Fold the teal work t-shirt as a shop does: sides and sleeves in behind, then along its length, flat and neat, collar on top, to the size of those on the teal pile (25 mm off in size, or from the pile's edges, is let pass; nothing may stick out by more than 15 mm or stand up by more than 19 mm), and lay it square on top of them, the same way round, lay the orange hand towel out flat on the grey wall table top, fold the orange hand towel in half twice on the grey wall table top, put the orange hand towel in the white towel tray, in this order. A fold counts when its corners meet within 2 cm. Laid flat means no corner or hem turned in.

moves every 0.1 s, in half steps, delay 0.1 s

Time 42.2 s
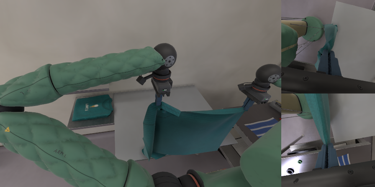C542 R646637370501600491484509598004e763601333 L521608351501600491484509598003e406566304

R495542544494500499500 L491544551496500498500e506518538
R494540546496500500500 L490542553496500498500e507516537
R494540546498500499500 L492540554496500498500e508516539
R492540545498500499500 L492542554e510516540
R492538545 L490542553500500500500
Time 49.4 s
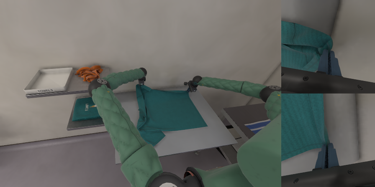C542 R630726508495594534486466593004e708632394 L503703504494593537485463592003e448611376

R501496474474502494500 L507496472478502494500
R504502469473502496500 L506498469478500496500
R505508461473500496500 L507500466477500498500
R508518455473500496500 L507502466477500498500e532520522
R506522454476500495500 L507502466479500497500e531520523
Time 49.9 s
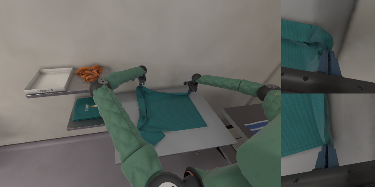C542 R631729500498599510485490598004e705633396 L505704497498598517485483597003e449613377

R506526459481500498500 L506502468481500498500
R505528462487500498500 L506504468483500499500
R506528469494500499500 L507504472486500498500
R503524475 L507502477487500498500
R502516486498500499500 L503502484492500498500
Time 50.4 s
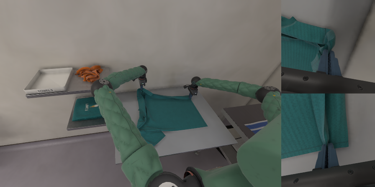C542 R633736491500600500485500599004e706636395 L507705490500600503485497599003e450614378

R501512489 L502500487494500499500
hold
L500496496
hold
R499496497
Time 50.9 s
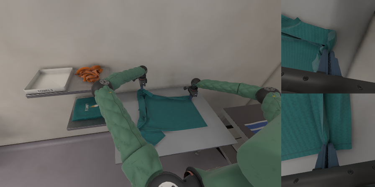C542 R633738490500600500485500599004e706637395 L507706489500600501485499599003e450614378

hold
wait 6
R500496496500500500514
R501496489
R501496483502500501527
R500496480
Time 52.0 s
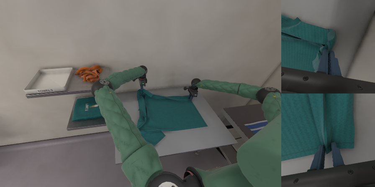C542 R633738489500600500485500599035e707637394 L507706489500600501485499599003e450614378

R503496479500500500515
R501496478
R500496480500500500505
R499494484
R500488491
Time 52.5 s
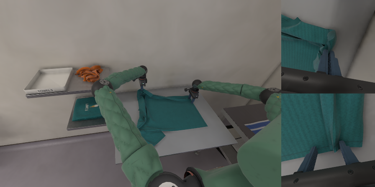C542 R634738484500600500485500599055e711636392 L507706489500600501485499599003e450614378

R500476496
R500466496
R499472497
R499486497
hold
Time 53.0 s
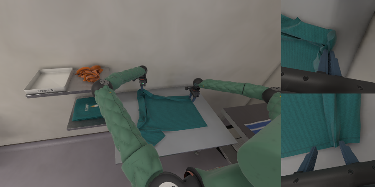C542 R634733484499600500485500599055e712634392 L507706489500600501485499599003e450614378

hold
R499496497
R497482496
R494466495501500498503
R485450490
R470440484e477480516
R449430476e472474518 Le524514516
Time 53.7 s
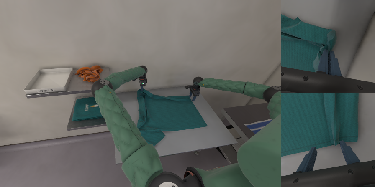C542 R632726483500600500485500599058e712630392 L507706489500600501485499599003e450615378

R431432468500500500504e466476521
R419440462499500502500
R410452455498500504500
R408464456498500504500
R404472455500500504503 L499498497
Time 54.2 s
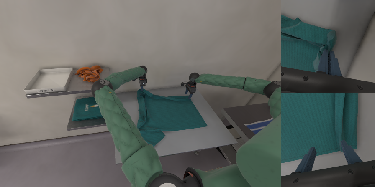C542 R612712474499600500485500599062e707623395 L507706489500600501485499599003e451614378

R401478451500500504500
R403478452e440500529
R402480454498500504500e438500528
R402482454498500504503e436504527
R402486454500500504500e434510528
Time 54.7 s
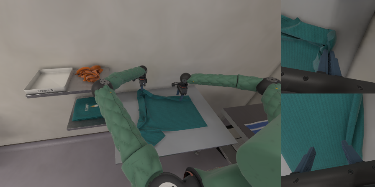C542 R587707462495600500485500599068e695621401 L507706489500600501485499599003e451615378

R403486457500500504500e430510527
R402488458e423510528
R401492457498500504500e422516525
R400488464499500506500
R399498461499500506503
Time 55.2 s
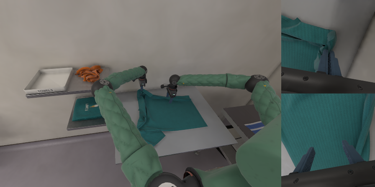C542 R561704452492600499485500599068e678621406 L507706489500600501485499599003e451615378

R399496466499500506500
R399500466499500506500
R399502466500500509500
R400502468500500509500
R397506469500498509500e408524512
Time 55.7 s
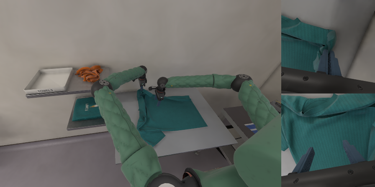C542 R533705443486599499485499599071e659625410 L506706489500600501485499599003e451615378

R399508470500500509500e411526506
R415510478499500506500
R429512482499500506500
R449512487
R462504491500500504500
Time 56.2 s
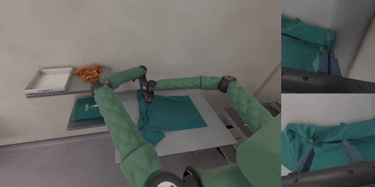C542 R510709438481598497485500599071e641629411 L506706488500600501485500599003e451613378

R483500494
hold
R501496498502500501500
hold
hold
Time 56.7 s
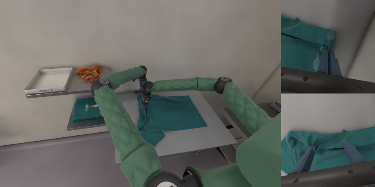C542 R506709437480598498485499599071e639630411 L507706489500600501485499599003e451613378

hold
R503498499500494500500
R504502500502488501497
R506506501503482499500
R508508502504478497500
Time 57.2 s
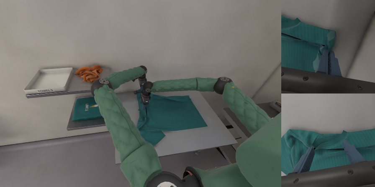C542 R506711437480598497477498597068e639631411 L506706489500600501485499599003e451613378

R509510504504470497497
R509512504504464497495
R510514507504460495500
R510514507506462496500
R510514507506462496500
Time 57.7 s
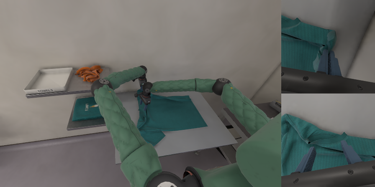C542 R508715439484599495448496585063e637633411 L506706489500600501485499599003e451613378

R511516505504462495495
R511516505504462495500
R510516507504462497500
R508514506505462498500
R508514506506462496496
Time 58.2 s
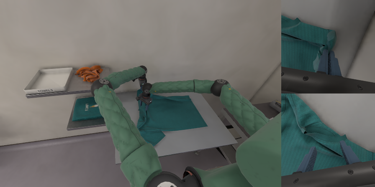C542 R510720442489599495421495562058e636635411 L507706489500600501485499599003e451613378

R508514506504462495500
R510514507504462495497
R510514507505462498500
R510514507505460498500
R510516507504462495500
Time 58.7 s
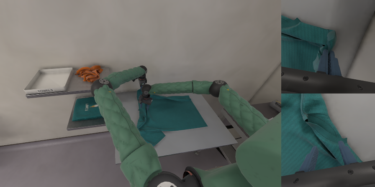C542 R512724444494600496405495530051e634637411 L506706489500600501485499599003e451613378

R510516507504462495495
R510514507506462496500
R510514507506462496500
R508510506504466497500
R506508505504472497500
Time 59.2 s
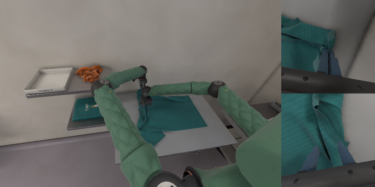C542 R514729446499600499400498496046e632638410 L507706489500600501485499599003e451613378

R505506503503480499500
R504504500503486499497
R504500500501492498497
R503498499500496500497
hold
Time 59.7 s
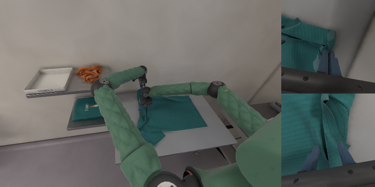C542 R515731447500600500401500484043e631638410 L507706489500600501485499599003e451613378

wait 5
R505496498
hold
hold
hold
R500498491
